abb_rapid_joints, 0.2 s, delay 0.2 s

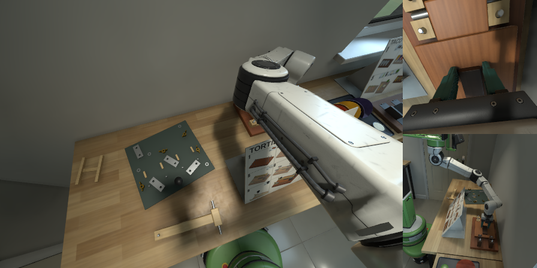R joints -4 72 100 60 -80 -73 31, 822 -294 74, -1 -1 -100, 100 1 -1, 48. Torso joints 578. Base. Head -17 63. Camera 503 176 618, 43 -13 -89, -29 -96 0
MoveAbsJ [-4.2,72.4,99.7,59.7,-79.6,-73.0,31.2], vmax, fine, tool0;
g_MoveTo 47.7;
Set_torso [577.5];
Set_base [0.0,0.0,0.0];
Set_head [-17.2,63.0];

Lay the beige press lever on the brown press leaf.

MoveAbsJ [-4.8,74.3,100.6,61.5,-81.4,-73.4,30.0], vmax, fine, tool0;
Set_base [0.1,0.2,0.0];
Set_head [-17.1,63.0];
